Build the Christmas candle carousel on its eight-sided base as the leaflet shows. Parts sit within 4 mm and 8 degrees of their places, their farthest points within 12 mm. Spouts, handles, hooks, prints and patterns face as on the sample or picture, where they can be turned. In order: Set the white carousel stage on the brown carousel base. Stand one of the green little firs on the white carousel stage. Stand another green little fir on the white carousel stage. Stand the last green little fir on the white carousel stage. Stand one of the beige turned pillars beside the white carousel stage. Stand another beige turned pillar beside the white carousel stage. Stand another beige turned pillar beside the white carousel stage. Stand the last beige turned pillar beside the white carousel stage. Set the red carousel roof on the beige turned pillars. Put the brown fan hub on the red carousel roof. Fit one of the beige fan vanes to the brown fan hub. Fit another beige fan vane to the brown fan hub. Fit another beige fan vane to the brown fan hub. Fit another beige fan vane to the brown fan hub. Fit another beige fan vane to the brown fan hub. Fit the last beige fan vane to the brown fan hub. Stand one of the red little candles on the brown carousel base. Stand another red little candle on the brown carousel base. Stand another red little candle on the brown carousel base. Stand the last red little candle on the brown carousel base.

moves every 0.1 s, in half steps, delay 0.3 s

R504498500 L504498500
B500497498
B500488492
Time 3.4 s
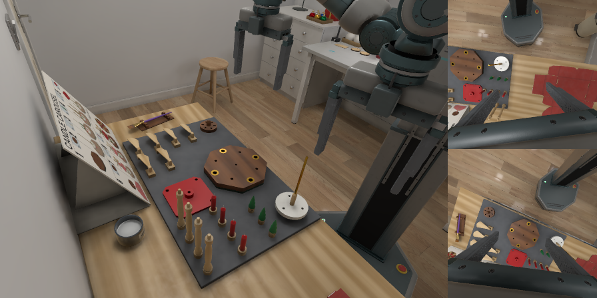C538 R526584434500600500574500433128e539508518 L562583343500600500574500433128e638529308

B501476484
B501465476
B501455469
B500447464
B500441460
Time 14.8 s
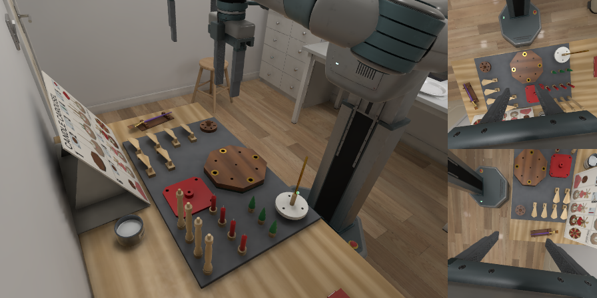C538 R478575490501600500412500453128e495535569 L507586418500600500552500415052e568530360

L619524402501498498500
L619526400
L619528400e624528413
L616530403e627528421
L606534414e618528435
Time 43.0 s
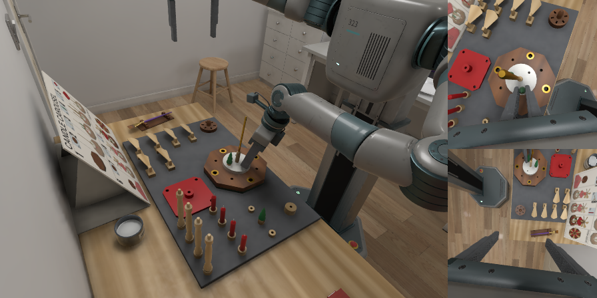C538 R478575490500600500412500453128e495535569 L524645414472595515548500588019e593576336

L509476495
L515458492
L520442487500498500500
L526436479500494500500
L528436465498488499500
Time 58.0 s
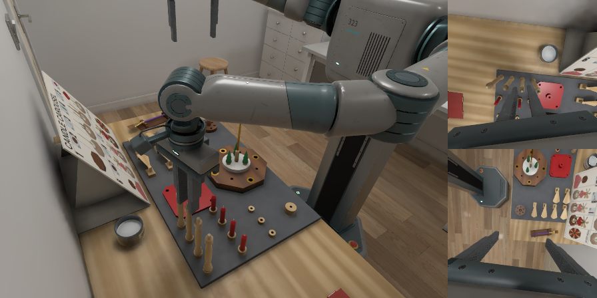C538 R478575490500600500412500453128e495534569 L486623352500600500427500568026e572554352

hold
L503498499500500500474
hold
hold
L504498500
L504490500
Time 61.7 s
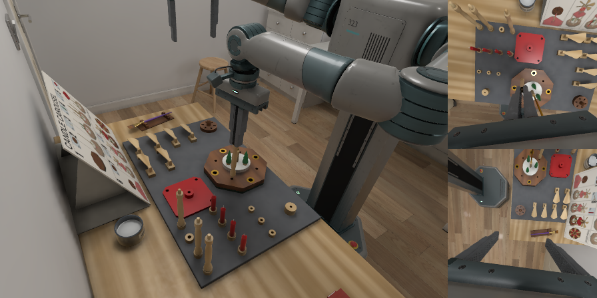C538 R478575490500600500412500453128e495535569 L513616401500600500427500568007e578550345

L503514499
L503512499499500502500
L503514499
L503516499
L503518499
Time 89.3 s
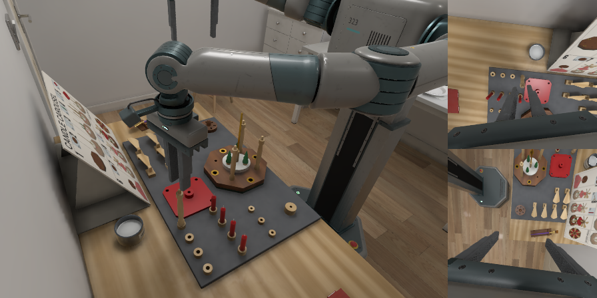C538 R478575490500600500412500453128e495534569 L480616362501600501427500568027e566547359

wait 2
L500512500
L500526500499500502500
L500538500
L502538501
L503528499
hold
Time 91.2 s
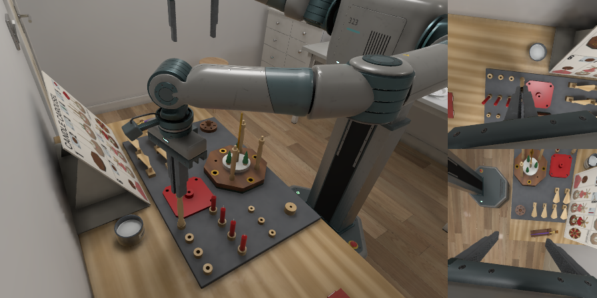C538 R478575490500600500412500453128e495534569 L480623362500600500427500568007e566551360

L504466500
L506454505
L511452519
L522456546500504500500
L531462573500506500500
L542468602502512501500
L550476622502516501500
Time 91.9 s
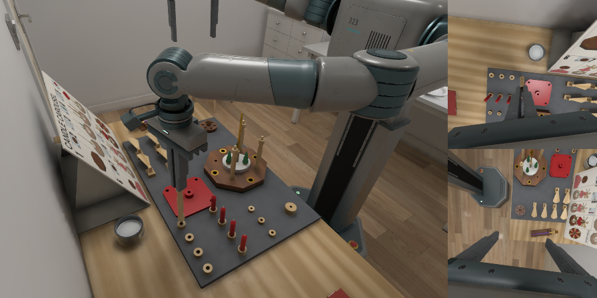C538 R478575490500600500412500453128e495534569 L480618362500600500427500568007e566548359

L553482634503520499500
L554486642501522498500
L553490643501522498500
L553494643501522498500
L553498639503520499500
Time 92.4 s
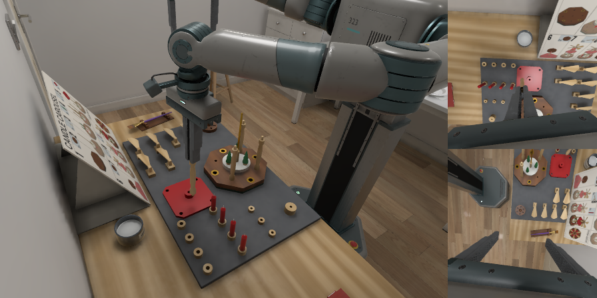C538 R478575490500600500412500453128e495534569 L487612381499600500433500574007e569544355

L549502633503518499500
L543510612502514501500
L534518590
L524524556
L514526531
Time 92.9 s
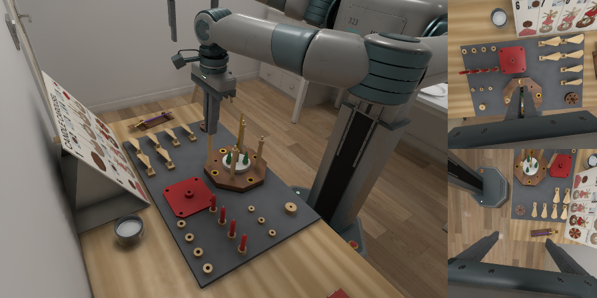C538 R478575490500600500412500453128e495534569 L496611407500600500443500582007e566542359

L508520511
hold
hold
hold
hold
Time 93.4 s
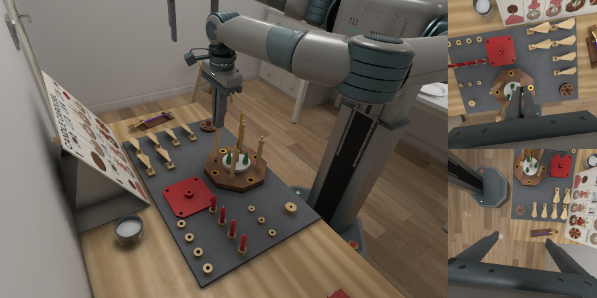C538 R478575490500600500412500453128e495534569 L501615421499600500447500585007e564544363

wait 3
L502498501
L500502500
L500504500
L503508499
L503510499
L504514500
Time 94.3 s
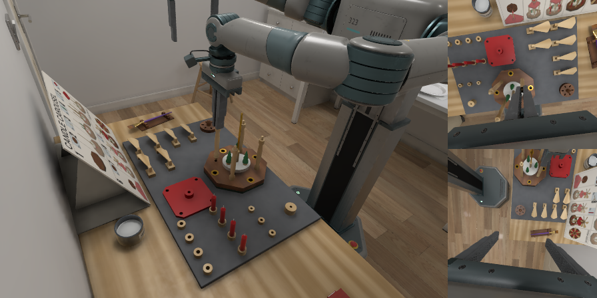C538 R478575490500600500412500453128e495534569 L501616421499600500447499585007e564545363

L503514499
L503514499
L503516499
L503520499
L503522499
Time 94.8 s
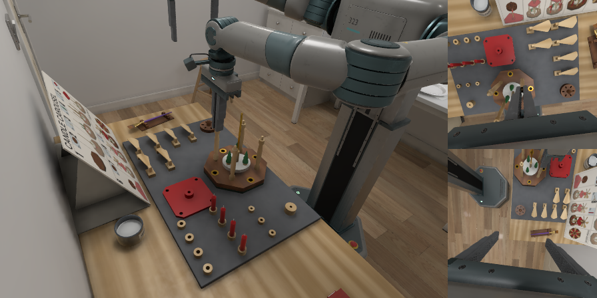C538 R478575490500600500412500453128e495534569 L501618421499600500447499585007e563546363

L503524499
L503526499e495508506
L503528499e495510506
L503528499e496516505
L503530499e496518505
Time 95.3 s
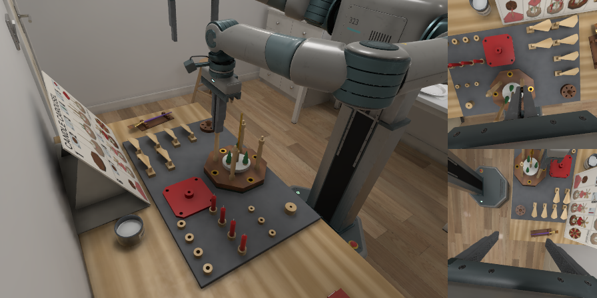C538 R478575490500600500412500453128e495534569 L501620422499600500447499585007e563547363

L501500498e499500502
L503500499e500504500
Le500502500
hold
hold
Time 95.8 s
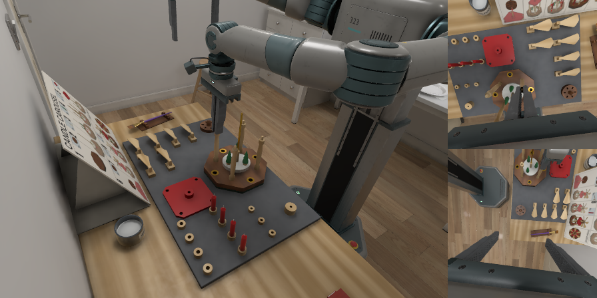C538 R478575490500600500412500453128e495534569 L501620421499600500447500585007e563546364

hold
R504498500 L504498500
hold
hold
L504498500500500500520
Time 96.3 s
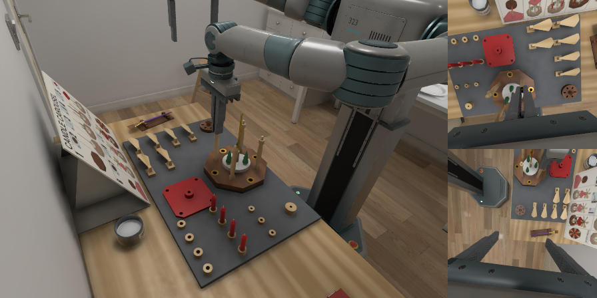C538 R478575490500600500412500453128e495534569 L500620421500600500447500585007e563546363

hold
hold
hold
L503490499
L503474499
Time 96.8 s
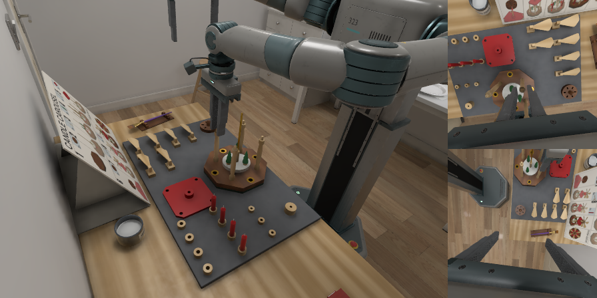C538 R478575490500600500412500453128e495534569 L501620421499600500447500585027e563546363

L500462496
L497460488500502500500
L489472472500508500500
L481486453500514500500
L470508430500524500500
L460532412500532500500
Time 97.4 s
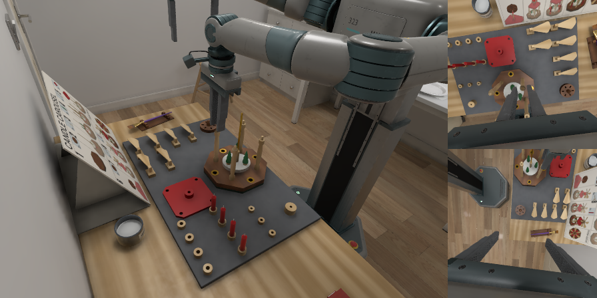C538 R478575490500600500412500453128e495534569 L500616421499600500447500585027e564544363

L454554402500540500500
L451572399500544500500
L452584401500546500500
L456590408500546500500
L461590419499542502500
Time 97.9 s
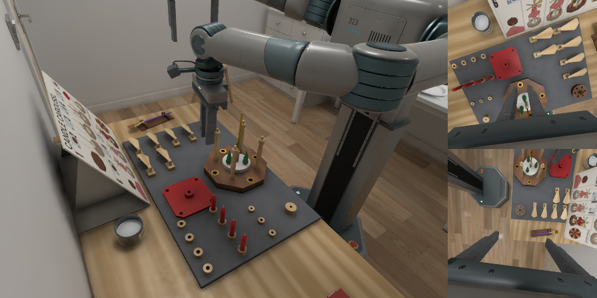C538 R478575490500600500412500453128e495534569 L494618408500600500462500592027e565546361

L470582434497536501500
L481570453497526501500
L489558472
L496542485
hold
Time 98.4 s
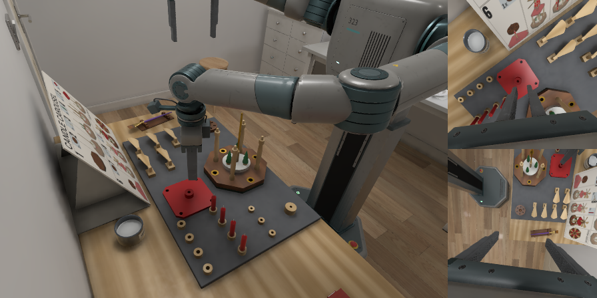C538 R478575490500600500412500453128e495534569 L484637389501600501492499600027e564557361

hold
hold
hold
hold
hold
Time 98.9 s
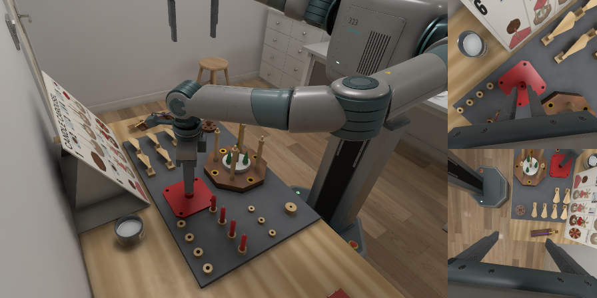C538 R478575490500600500412500453128e495534569 L483644387501600500497500600027e564562363

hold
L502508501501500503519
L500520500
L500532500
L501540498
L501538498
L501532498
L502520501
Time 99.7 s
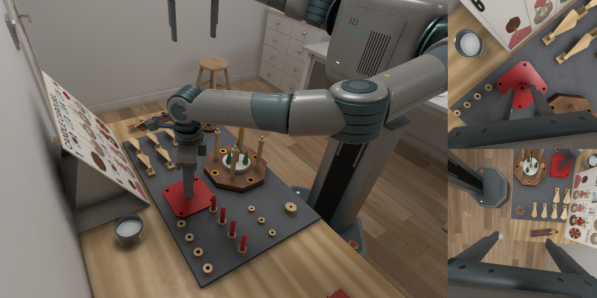C538 R478575490500600500412500453128e495534569 L483648387500600500497500600046e564564363

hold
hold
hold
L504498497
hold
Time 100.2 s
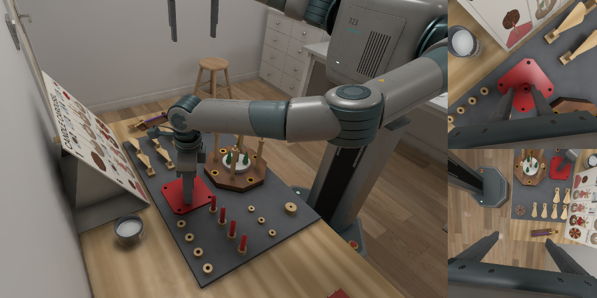C538 R478575490500600500412500453128e495534569 L482653387500600500497500600046e563568365

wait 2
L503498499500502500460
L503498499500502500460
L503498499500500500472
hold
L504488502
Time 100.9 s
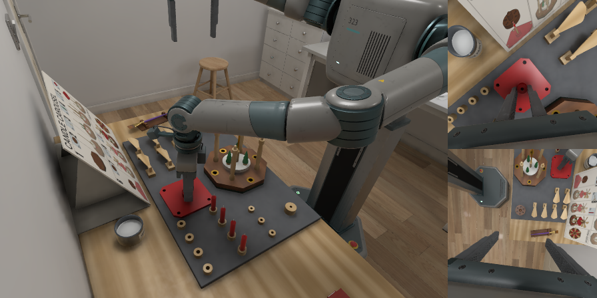C538 R478575490500600500412500453128e495534569 L482653387500600500497500600028e564568364

L505472504
L506444510
L508414520
L515388529
L516370536
L519362543
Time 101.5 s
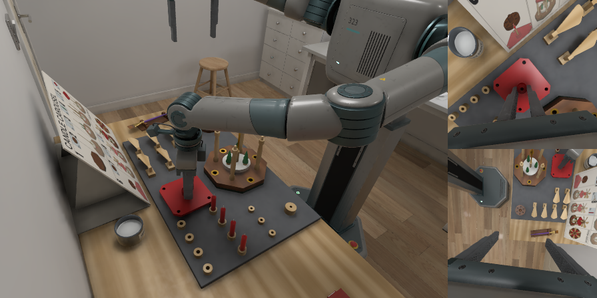C538 R478575490500600500412500453128e495534569 L482650387500600500497500600025e564566364

L523360549
L530362552
L539366557
L554374559
L571384564
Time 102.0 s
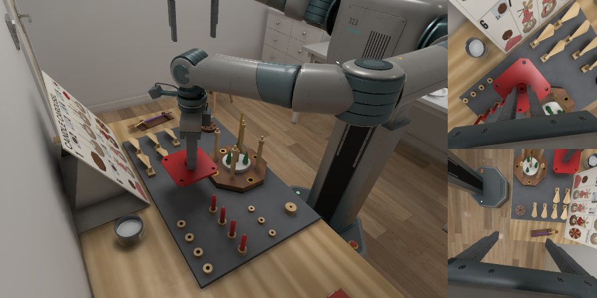C538 R478575490500600500412500453128e495534569 L485626394499600500497500600025e564552362

L588400567
L602416569
L609436568
L611456565
L597480556
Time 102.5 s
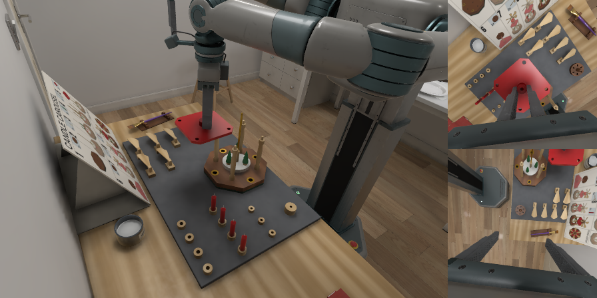C538 R478575490501600500412500453128e495534569 L495602406499600500497500600025e567537359

L577506544e509494491
L551526527
L529534514
L515530505
L507520503
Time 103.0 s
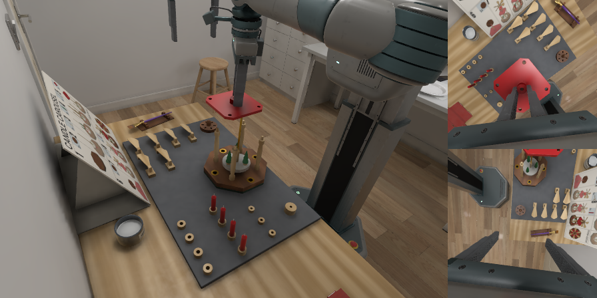C538 R478575490500600500412500453128e495534569 L514594419499600500497500600025e571531355

hold
hold
hold
hold
hold
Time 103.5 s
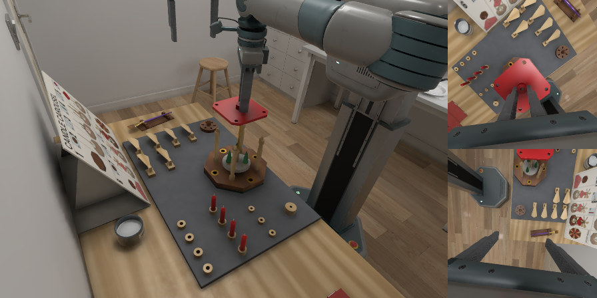C538 R478575490500600500412500453128e495534569 L518599420500600500497500600025e572533355

hold
L510498498500504500500
L514498498500506500500
L516498499
L512498499
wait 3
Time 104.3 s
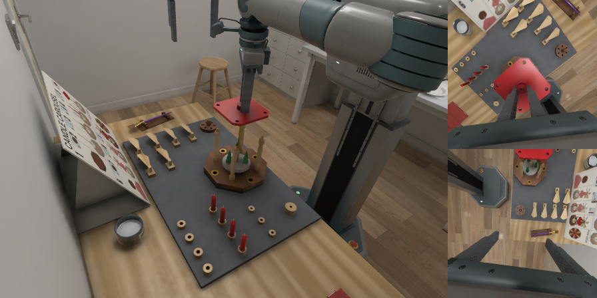C538 R478575490500600500412500453128e495534569 L519599420500600500499500600025e572533354

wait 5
L503500499
L502502501499500502500
L504506502
L504510502
L504512500
L503512499
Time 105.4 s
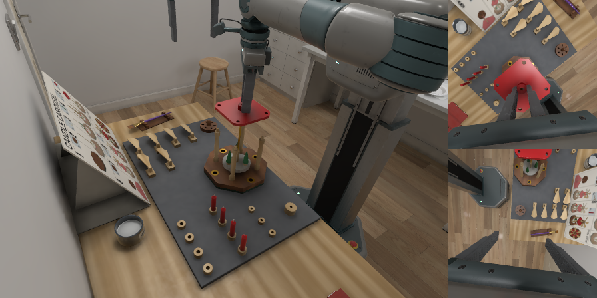C538 R478575490500600500412500453128e495534569 L519600421500600500500500600025e572534354

L504512497
L504512497
L504512495
L503510495
L503510495
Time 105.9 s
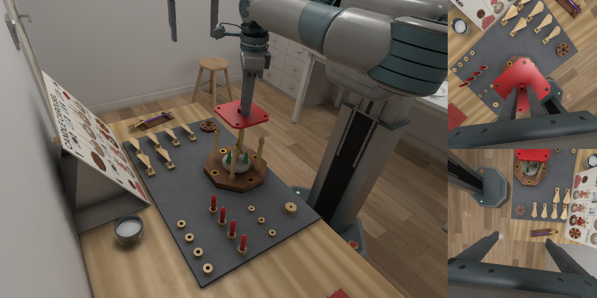C538 R478575490500600500412500453128e495534569 L519602421500600500500500600025e572535354

L503510495
L503512495
L503510495
L503510493
L503510493
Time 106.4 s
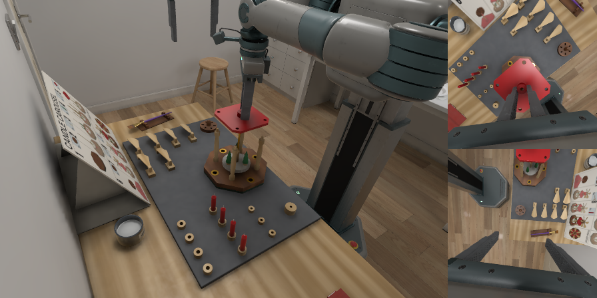C538 R478575490500600500412500453128e495534569 L519605420500600500500500600025e572537353

L503512493
L503512495
L503512495
L503510495
L503512495
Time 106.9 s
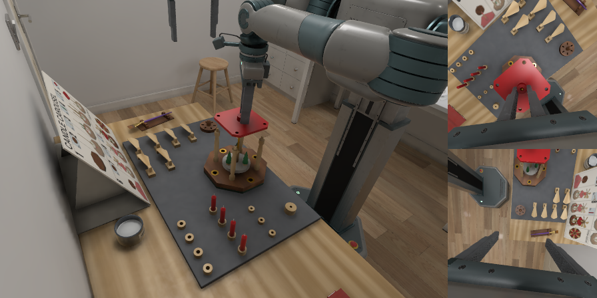C538 R478575490500600500412500453128e495534569 L519608419500600500500500600025e573538352

L503512495
L504514497
L503512499
L503512499
L502512501
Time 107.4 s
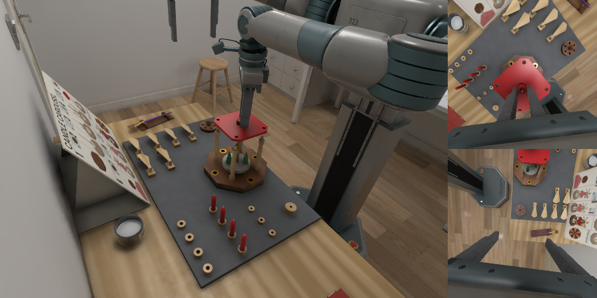C538 R478575490500600500412500453128e495534569 L519610418500600500500500600025e573540352

L503514499
L503514499
L504514500
L504514500
L504514500
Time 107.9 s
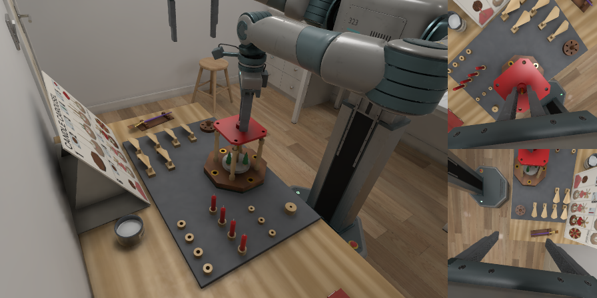C538 R478575490500600500412500453128e495534569 L519613418500600500500500600025e573542352

L503514499
L503512499
L503514499
L503518499
L503520499
